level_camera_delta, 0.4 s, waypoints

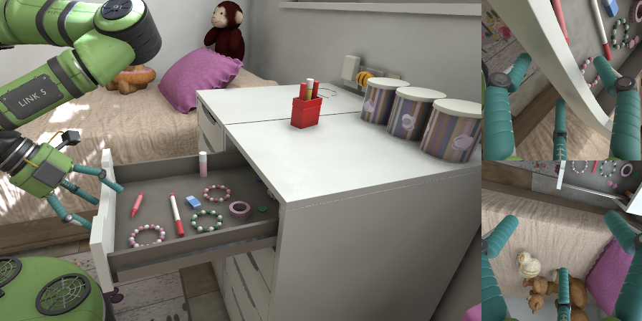R -201 -41 343, 0 100 0, 43 0 90, 102. L -258 349 459, 61 76 21, 72 -65 25, 80. Camera 982, 1 47 88, 100 -3 0

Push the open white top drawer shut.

R500500500 L501515501500500501500
